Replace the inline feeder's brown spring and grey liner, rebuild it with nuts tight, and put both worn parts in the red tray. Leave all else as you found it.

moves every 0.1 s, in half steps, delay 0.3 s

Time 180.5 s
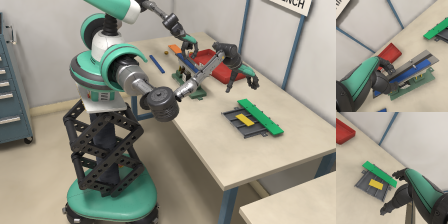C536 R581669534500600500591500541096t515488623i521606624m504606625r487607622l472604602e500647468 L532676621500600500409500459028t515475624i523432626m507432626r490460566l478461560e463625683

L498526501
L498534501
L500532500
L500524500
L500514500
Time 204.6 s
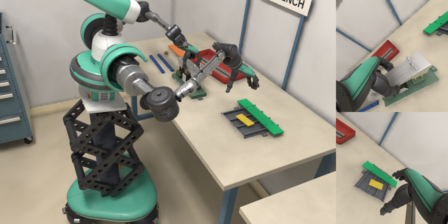C536 R581669534500600500591500541096t515488623i521606624m504606625r487607622l472604602e500647468 L536690623500600500408500460049t515487625i524423626m506423625r490460566l478461560e466639684

Lr500500497
Lr500500497l500500498
Lr500500497l500500498
hold
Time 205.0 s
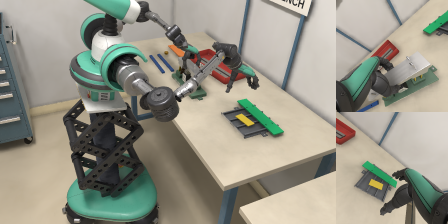C536 R581669534500600500591500541096t515488623i521606624m504606625r487607622l472604602e500647468 L536691623500600500408500460045t515484624i523424625m506424625r490460563l479461557e466639684

L499492498r500499497l500499498
L500482496
L502472493
L503462490m499524491r500499499l500499499
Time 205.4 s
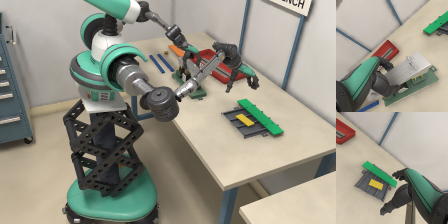C536 R581669534500600500591500541096t515488623i521606624m504606625r487607622l472604602e500647468 L536690623500600500408500460045t515484625i524424626m506424625r490460559l479461554e466639684

L503462490500500500500e504478492
L502460493
L500470496t505455483r499499499l500499499
hold
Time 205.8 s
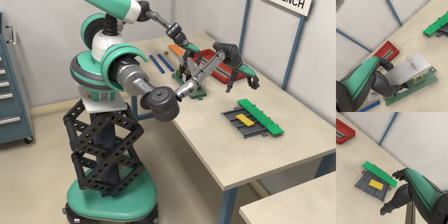C536 R581669534500600500591500541096t515488623i521606624m504606625r487607622l472604602e500647468 L536687622500600500408500460045t515485625i524424626m506424625r490459557l479460552e467638684

hold
hold
hold
L499476503
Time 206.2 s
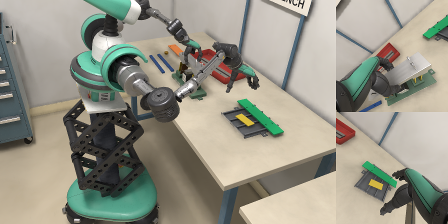C536 R581669534500600500591500541096t515488623i521606624m504606625r487607622l472604602e500648468 L537683621500600500408500460045t515485625i524424626m507424625r490458556l478458551e467635682

L495458510
L489444538
L481448569
L474464597e427500557
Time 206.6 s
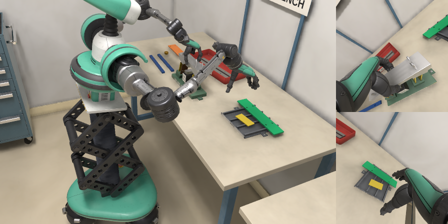C536 R581669534500600500591500541096t515488623i521606624m504606625r487607622l472604602e500648468 L537682621500600500408500460045t515485625i524424626m507424626r490458556l478458551e467635683

L471482607e419510558
L470500609e412518556
L471510607e413522547
L473518606e414522538
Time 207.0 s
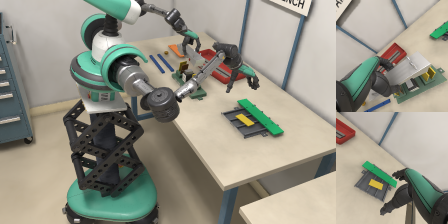C536 R581669534500600500591500541096t515488623i521606624m504606625r487607622l472604602e500648468 L534673633500600500408500460045t516485625i524424626m507424626r490458556l478458551e458634690

L474522603e416522531
L473532601e418530526
L475538599e422532520
L476546596e428524512
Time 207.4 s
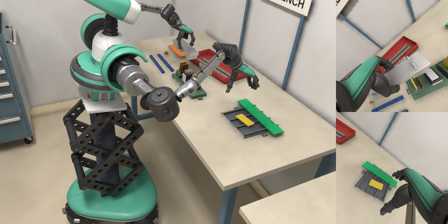C536 R581669534500600500591500541096t515488623i521606624m504606625r487607622l472604602e500647468 L528676656500600500408500460045t516485625i524424626m507424626r490458556l478458551e440638700

L477552589
L477562581
L479574572
L486582554
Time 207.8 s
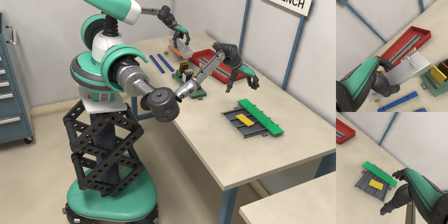C536 R581669534500600500591500541096t515488623i521606624m504606625r487607622l472604602e500648468 L523686677500600500408500460045t516484625i524424626m507424626r490458556l478458551e424644704

L492584537
L495568517499500498500
L498544505
L497522499t503455483r500499499
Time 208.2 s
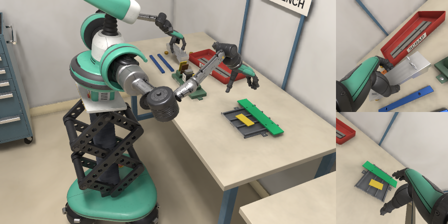C536 R581669534500600500591500541096t515488623i521606624m504606625r487607622l472604602e500647468 L519702692500600500408500460045t516485625i524424626m507424625r490458556l478458551e414649705

L499508498
hold
hold
L499496498
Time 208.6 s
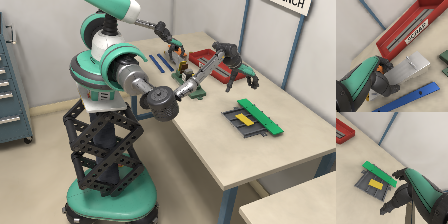C536 R581669534500600500591500541096t515488623i521606624m504606625r487607622l472604602e500647468 L518714695500600500408500460045t516485625i524424626m507424625r490458556l478458551e413652704

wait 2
L500500500t501476495i499512498m500512497
Lt501500500i500500501m500501500
L500498500t500501500i500499500m500499500
L499496498t500501500i500498500m500498500
L499484498t500500499i500498500m500498500
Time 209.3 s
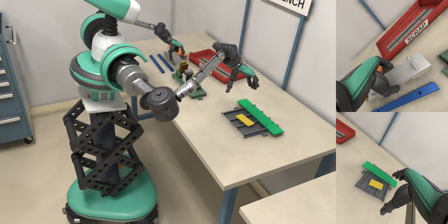C536 R581669534500600500591500541096t515488623i521606624m504606625r487607622l472604602e500647468 L518714694501600500408501460046t515485624i524425626m507424625r490457556l478458551e413652704

L499470498t500501500i500497500m500497500
L500456496t500506500i500493500m500492500r500501504l501502502
L501448487503500503500t500508500i500491499m500490500l500501503
L507440461508500505500t500504500i500494499m500494500r500502507l501502506e526478501
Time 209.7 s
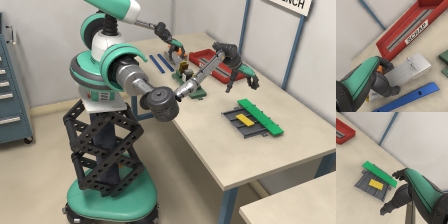C536 R581669534500600500591500541096t515488623i521606624m504606625r487607622l472604602e500647468 L518713694500600500408500460051t515488624i524422626m507422626r490457556l478458551e413652704

L516434432515500507500r500501504l500500504
L520440410521500509500t500498500l500500502
L522452398523500511500r500500502l500500502
L525462395525500510500r500500502e615472477
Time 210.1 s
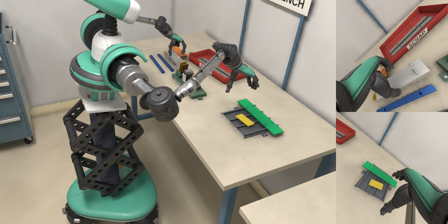C536 R581669534500600500591500541096t515488623i521606624m504606625r487607622l472604602e500647468 L519703691499600503408500460067t515495624i524414625m507413626r490459560l478460554e415649705

L525468393526500512500r500500502e625464463
L524474391526500512500r500500502l501500501e626466449
L525478388526500512500e625468435
L525484388526500512500e622470419
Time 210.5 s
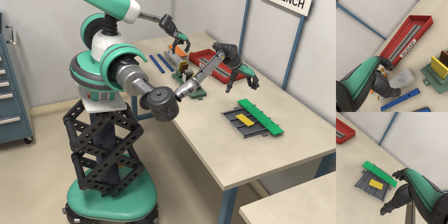C536 R581669534500600500591500541096t515488623i521606624m504606625r487607622l472604602e500647468 L523692672493598518408501460065t515493624i524414625m507413626r490459564l478460558e434644702

L523490389526500512500l500501501e613464403
L521496394526500512500e595450395
L516508411523500511500e575450396
L508516446515500507500e544470428
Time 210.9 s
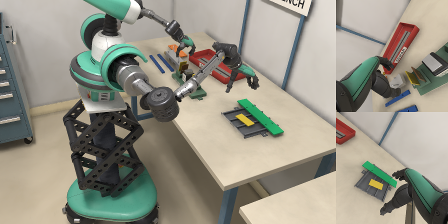C536 R581669534500600500591500541096t515488623i521606624m504606625r487607622l472604602e500648468 L528688650484592536409500460065t515493624i524414625m507413626r490459566l479460559e460638689

L501522480508500504500e517482466
L496520501e504490492
L496512508e499492496
L498506505e497492499
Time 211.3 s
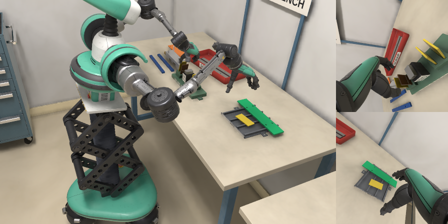C536 R581669534500600500591500541096t515488623i521606624m504606625r487607622l472604602e500648468 L532688633477584550409500459065t515493624i524414625m507413626r490460566l478461560e476629670

Le497492499
hold
hold
L500498500
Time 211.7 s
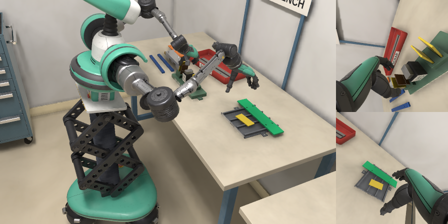C536 R581669534500600500591500541096t515488623i521606624m504606625r487607622l472604602e500648468 L531691633477583551409500459065t515493624i524414625m507413626r490460566l478461560e476627668

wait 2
Li499499500m499501499
Lt500504501i498494501m499514495
Lt500511500i495487500m498534479
Lt500516499i493484499m499539462
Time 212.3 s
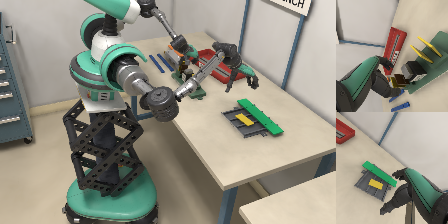C536 R581669534500600500591500541096t515488623i521606624m504606625r487607622l472604602e500648468 L531691633477583551409500459065t515493624i524414625m507413626r490460566l478461560e476626668

Lt500514498i493488498m501527460
Li496494498
Lt500504499
Lm500501494
